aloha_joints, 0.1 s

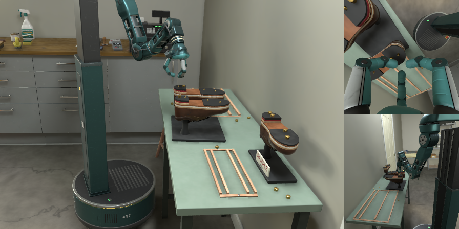R joints 66 20 114 -14 -96 -165, 227 -405 233, 0 0 -100, -4 100 0, 20, tips 0 -18 137, 16 9 136, -16 9 136. Torso joints 778. Base. Camera -408 -1746 657, 38 84 -39, 91 -40 3
[1.159, 0.357, 1.990, -0.243, -1.676, -2.880, 0.14, 0.000, -0.018, 0.137, 0.016, 0.009, 0.136, -0.016, 0.009, 0.136, 0.778, 0.000, 0.000, 0.000]

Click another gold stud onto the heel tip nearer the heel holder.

[1.057, 0.241, 2.110, -0.281, -1.699, -2.830, 0.14, 0.000, -0.019, 0.137, 0.016, 0.010, 0.136, -0.016, 0.009, 0.136, 0.778, 0.000, 0.000, 0.000]
